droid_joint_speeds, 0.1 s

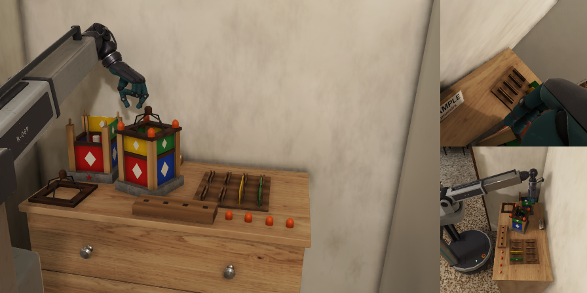R joints 8 105 278 -38 -105 79, 762 -204 1184, -6 2 -100, -15 -99 -1, 24, tips 15 28 122, 24 67 123, 7 67 123, -8 31 78, -18 32 70. Torso joints 693. Base. Camera -541 -407 1492, 94 -6 -33, -5 -100 3

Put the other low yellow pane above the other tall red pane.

[0.31, -0.04, -0.004, 0.03, 0.22, -0.21, 0.74, 0.000, 0.000, 0.000, 0.000, 0.000, 0.000, 0.000, 0.000, 0.000, 0.000, 0.000, 0.000, 0.000, 0.000, 0.000, 0.000, 0.000, 0.000, 0.00]
